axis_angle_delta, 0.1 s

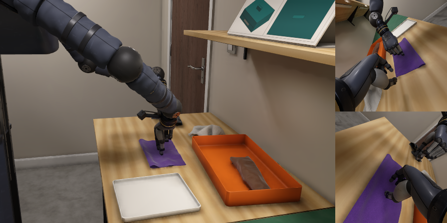R 487 -15 17, 0 -1 -100, -3 100 -1, 19, tips 15 23 124, 15 70 126, 6 44 75, -10 40 66, -21 39 59. L 525 144 85, 2 -20 -98, -11 97 -20, 10, tips 15 -29 124, 15 -65 125, 6 -44 74, -10 -40 66, -22 -39 60. Base. Camera 265 -1173 520, 20 94 -28, 98 -20 2

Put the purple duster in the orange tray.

right position: 0.0 0.0 -0.3; gripper: 1.9; thumb: 0.0 0.0 0.0; index: 0.0 0.0 0.0; middle: 0.0 0.0 0.0; ring: 0.0 0.0 0.0; little: 0.0 0.0 0.0
left gripper: 1.0; thumb: 0.0 0.0 0.0; index: 0.0 0.0 0.0; middle: 0.0 0.0 -0.1; ring: 0.0 0.0 0.0; little: 0.0 0.0 0.0
base: 0.0 0.0 0.0
